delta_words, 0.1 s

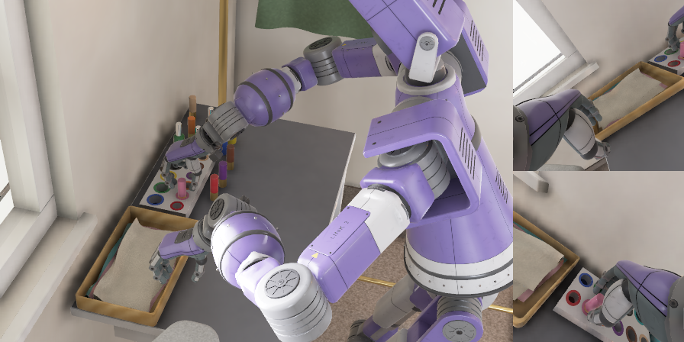R -124 1216 1440, 0 100 0, -97 0 26, 32, tips 15 23 125, 24 70 126, 6 70 126, -10 40 65. L -100 1162 1100, 0 100 1, 97 1 -25, 42, tips 15 -18 124, 21 -75 125, 4 -75 125, -12 -76 122. Base. Camera 1281, 3 63 78, 100 -4 0

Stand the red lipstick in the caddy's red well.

R right 1 close 1t500501500i500501500m500500500r500500501 L open 1t500500501i500500501m500500500r500500500 B500500500
